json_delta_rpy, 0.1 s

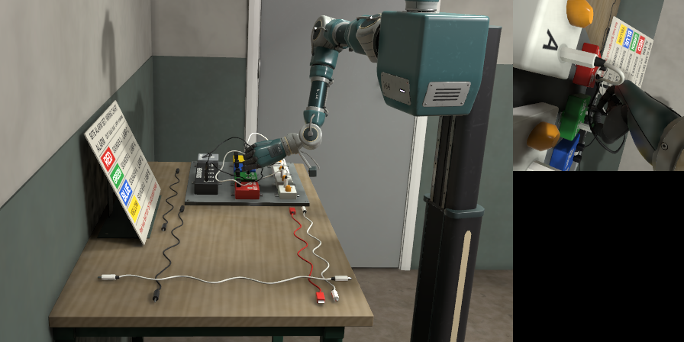R 326 -473 57, 54 -67 -50, 78 62 2, 1, tips 18 34 106, 19 56 108, 7 44 66, -10 42 58, -22 41 53. Base. Camera 774 1261 591, -26 -92 -29, -97 26 3

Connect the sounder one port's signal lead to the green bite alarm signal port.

{"arm": {"position": {"x": -1.0, "y": 1.7, "z": -0.7}, "grip": 0.00}}
